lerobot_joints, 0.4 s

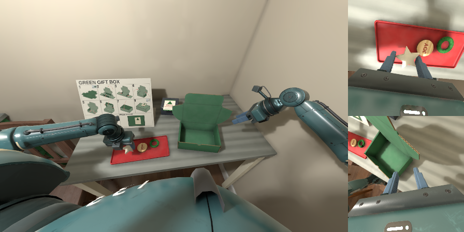R joints 51 45 -45 89 84 -76 -27, 544 -201 962, 21 52 -83, 84 -53 -12, 40. L joints 40 72 -67 124 57 -73 68, 350 306 849, 14 2 -99, 26 -97 2, 53. Torso joints 435. Base. Head 12 45. Camera 108 17 1366, 69 15 -71, 21 -98 0
{"right_j1.pos": 51.1, "right_j2.pos": 45.3, "right_j3.pos": -45.5, "right_j4.pos": 88.6, "right_j5.pos": 83.7, "right_j6.pos": -75.8, "right_j7.pos": -26.5, "right_grip.pos": 37, "left_j1.pos": 39.7, "left_j2.pos": 72.4, "left_j3.pos": -67.0, "left_j4.pos": 124.0, "left_j5.pos": 56.5, "left_j6.pos": -73.1, "left_j7.pos": 68.4, "left_grip.pos": 48, "t1.pos": 435.3, "forward.pos": 0.0, "left.pos": 0.0, "turn_left.pos": 0.0, "pan.pos": 12.0, "tilt.pos": 45.1}

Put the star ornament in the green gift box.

{"right_j1.pos": 58.8, "right_j2.pos": 39.2, "right_j3.pos": -46.9, "right_j4.pos": 75.1, "right_j5.pos": 87.6, "right_j6.pos": -84.7, "right_j7.pos": -47.4, "right_grip.pos": 37, "left_j1.pos": 49.9, "left_j2.pos": 55.8, "left_j3.pos": -67.4, "left_j4.pos": 116.8, "left_j5.pos": 58.7, "left_j6.pos": -85.2, "left_j7.pos": 67.4, "left_grip.pos": 46, "t1.pos": 435.6, "forward.pos": 0.1, "left.pos": -0.1, "turn_left.pos": 0.0, "pan.pos": 12.1, "tilt.pos": 45.1}
